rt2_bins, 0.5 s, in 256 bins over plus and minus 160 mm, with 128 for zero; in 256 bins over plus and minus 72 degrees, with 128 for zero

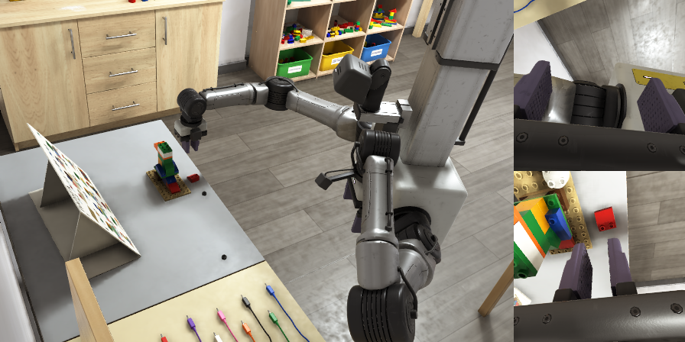R 602 -338 136, 1 0 -100, -86 -50 0, 21. L 199 221 427, 1 1 -100, 1 -100 -1, 94. Base. Camera 526 1004 1182, -9 -76 -64, -99 2 11

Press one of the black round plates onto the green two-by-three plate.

0 89 176 70 128 128 127 199 128 128 128 128 128 128 0 128 128 128
